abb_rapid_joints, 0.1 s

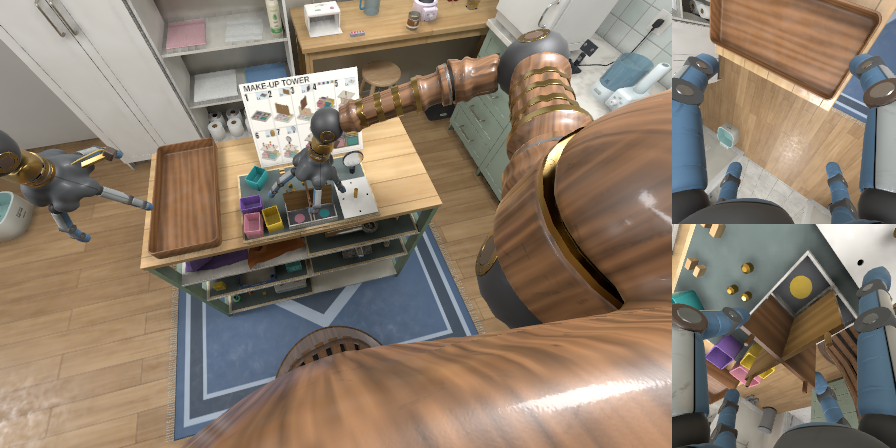R joints 49 84 -117 112 74 -53 -104, 589 -152 981, 10 24 -97, -98 17 -6, 116, tips 0 -69 179, 124 0 174, 0 67 178, -116 0 177. L joints 69 70 -86 119 56 -89 101, 664 352 1161, 40 3 -91, -52 -81 -26, 195, tips 0 110 179, 110 0 179, 0 -110 179, -110 0 179. Torso joints 499. Camera 62 -25 1729, 44 -19 -88, -40 -91 -1
T_ROB_R: MoveAbsJ [49.2,84.0,-117.1,111.7,74.3,-52.8,-103.6], vmax, fine, tool0;
T_ROB_R: g_MoveTo 115.9;
T_ROB_R: Set_thumb [0.0,-68.7,178.7];
T_ROB_R: Set_index [123.5,0.0,174.4];
T_ROB_R: Set_middle [0.1,66.8,178.5];
T_ROB_R: Set_ring [-115.8,-0.1,176.7];
T_ROB_L: MoveAbsJ [68.5,69.5,-85.7,119.3,55.7,-89.0,101.0], vmax, fine, tool0;
T_ROB_L: g_MoveTo 195.4;
T_ROB_L: Set_thumb [0.0,109.7,178.8];
T_ROB_L: Set_index [109.8,0.0,178.8];
T_ROB_L: Set_middle [0.0,-109.7,178.8];
T_ROB_L: Set_ring [-109.8,0.0,178.8];
Set_torso [499.2];

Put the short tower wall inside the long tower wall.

T_ROB_R: MoveAbsJ [49.2,83.8,-117.1,111.2,75.1,-52.7,-104.3], vmax, fine, tool0;
T_ROB_R: g_MoveTo 101.3;
T_ROB_R: Set_thumb [0.0,-43.0,173.8];
T_ROB_R: Set_index [129.3,0.0,170.3];
T_ROB_R: Set_middle [0.0,30.8,169.5];
T_ROB_R: Set_ring [-115.4,-0.1,176.9];
